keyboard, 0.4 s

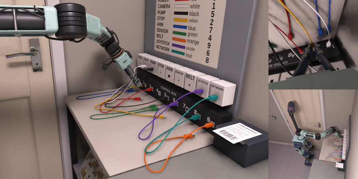R 19 345 1096, 52 81 26, -45 0 89, 10. Base. Camera 405, 0 33 94, 100 -1 0

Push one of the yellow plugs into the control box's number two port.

> d2 f1 w1 x10
